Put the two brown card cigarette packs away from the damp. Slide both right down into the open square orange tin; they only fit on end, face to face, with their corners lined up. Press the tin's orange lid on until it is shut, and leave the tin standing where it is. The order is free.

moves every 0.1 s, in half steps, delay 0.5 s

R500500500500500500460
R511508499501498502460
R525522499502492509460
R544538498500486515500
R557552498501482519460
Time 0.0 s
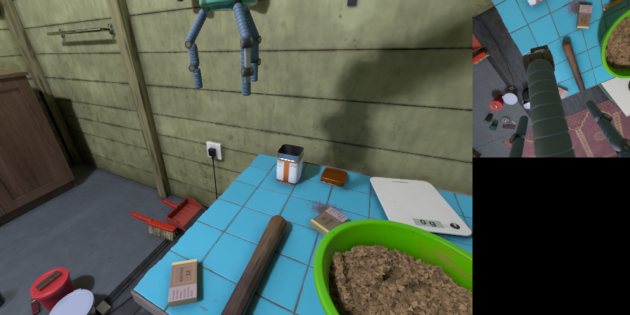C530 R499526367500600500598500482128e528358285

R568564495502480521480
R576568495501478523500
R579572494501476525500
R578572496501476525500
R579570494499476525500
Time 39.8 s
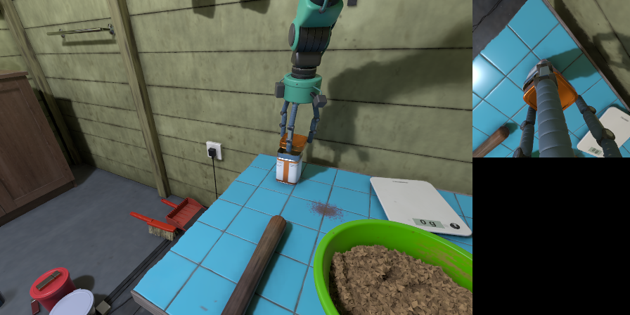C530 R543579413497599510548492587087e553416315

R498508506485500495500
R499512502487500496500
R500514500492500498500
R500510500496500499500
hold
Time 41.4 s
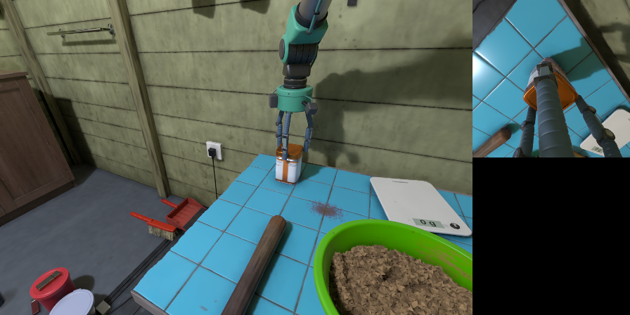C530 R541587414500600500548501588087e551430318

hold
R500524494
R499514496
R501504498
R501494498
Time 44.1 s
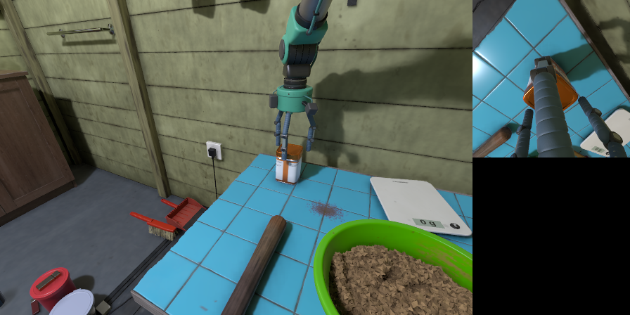C530 R541587414500600499548501588103e551430318

R503436468
R502452471
R501474484
hold
R500500500
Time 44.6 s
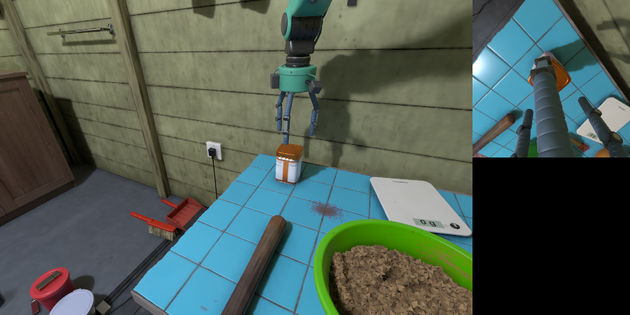C530 R542571411499600500548500588107e551415316

hold
hold
hold
hold
hold
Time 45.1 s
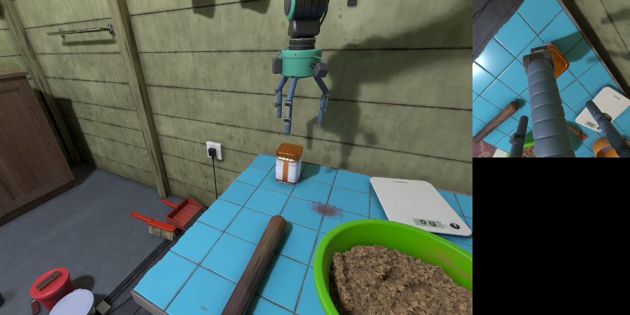C530 R542562406500600499548501588128e552403312

hold
hold
hold
hold
hold
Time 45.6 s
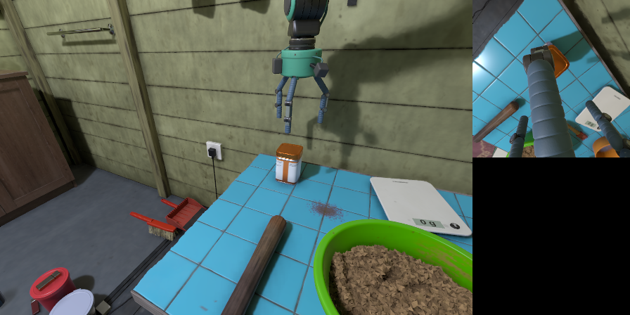C530 R542562406500600499548501588128e552403312

hold
hold
hold
hold
hold
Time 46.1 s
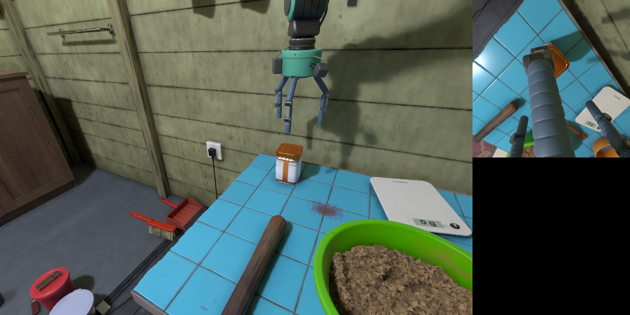C530 R542562406500600499548501588128e552403312

done
